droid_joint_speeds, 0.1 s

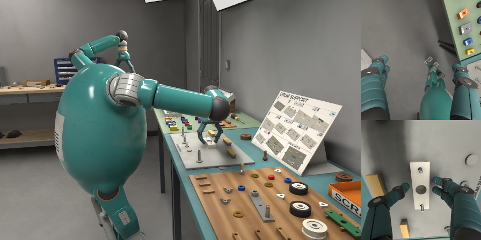R joints 70 44 -59 98 -102 95 84, 447 -126 35, -4 1 -100, -94 34 4, 47, tips 0 -32 145, 12 31 146, -12 31 147. L joints 101 121 -72 101 -70 112 -44, 260 542 326, -1 2 -100, 65 -76 -2, 126, tips 0 75 145, 12 -74 147, -12 -74 147. Torso joints 487. Base. Camera -333 -1211 469, 48 84 -24, 87 -50 -2

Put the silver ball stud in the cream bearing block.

[0.13, 0.39, 0.26, 0.36, 0.37, 0.27, 0.06, 0.63, 0.000, 0.000, 0.000, 0.000, 0.000, 0.000, 0.000, 0.000, 0.000, 0.00, 0.00, 0.01, 0.01, 0.00, 0.01, 0.02, 0.00, 0.000, 0.000, 0.000, 0.000, 0.000, 0.000, 0.000, 0.000, 0.000, 0.000, 0.000, 0.000, 0.00]
